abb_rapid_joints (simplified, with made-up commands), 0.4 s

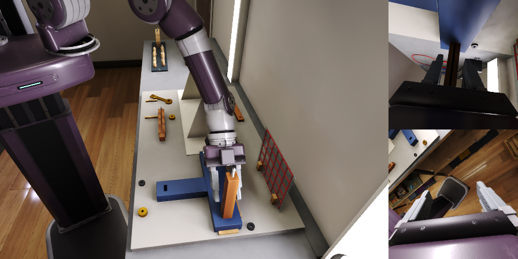R joints 12 -1 27 133 58 30 74, 320 -145 319, 16 40 -90, 67 -72 -21, 94. L joints 41 44 68 43 83 37 -140, 492 391 102, 61 -27 -75, 40 92 0, 42. Torso joints 871. Base. Camera 749 143 602, -66 39 -64, 51 86 1
T_ROB_R: MoveAbsJ [12.0,-1.1,26.9,132.8,58.5,30.2,73.8], v10, fine, tool0;
T_ROB_R: g_MoveTo 94.0;
T_ROB_L: MoveAbsJ [41.5,43.6,67.7,42.9,83.2,37.4,-139.8], v10, fine, tool0;
T_ROB_L: g_MoveTo 42.4;
Set_torso [870.5];
Set_base [0.0,0.0,0.0];

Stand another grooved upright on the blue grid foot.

T_ROB_L: MoveAbsJ [44.3,30.2,70.5,53.0,79.7,38.3,-135.6], v150, fine, tool0;
